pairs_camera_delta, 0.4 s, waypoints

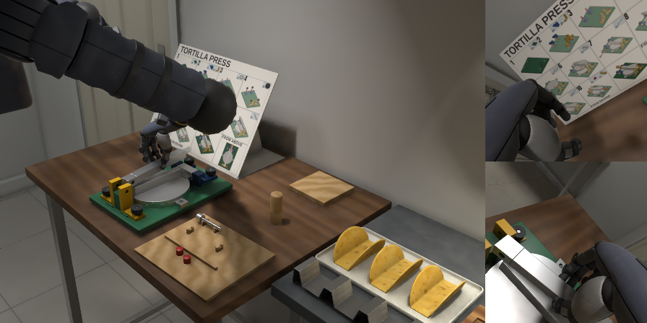R -214 2 1327, -4 89 46, -88 -25 40, 18, tips 15 30 124, 21 64 126, 4 62 126, -13 60 122, -28 60 109. L -304 -209 1452, 0 89 45, -69 33 -65, 15, tips 15 -26 125, 15 -68 125, 6 -44 74, -10 -40 66, -21 -39 59. Base. Camera 699, 0 -89 -46

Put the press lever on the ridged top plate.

R: position x=+7 y=+2 z=-7 rotation rx=+0.0 ry=+4.5 rz=+2.4 grip=-15 thumb thumb_x=-1 thumb_y=+24 thumb_z=-9 index index_x=+0 index_y=-14 index_z=-4 middle middle_x=+0 middle_y=-8 middle_z=-3 ring ring_x=+1 ring_y=-4 ring_z=-1 little little_x=+0 little_y=+1 little_z=+0 | L: position x=+0 y=+0 z=-1 grip=-1 thumb thumb_x=+0 thumb_y=+0 thumb_z=+0 index index_x=+0 index_y=+0 index_z=+0 middle middle_x=+0 middle_y=+0 middle_z=+0 ring ring_x=+0 ring_y=+0 ring_z=+0 little little_x=+0 little_y=+0 little_z=-1 | base forward=+0 left=+0 turn_left=+0.0
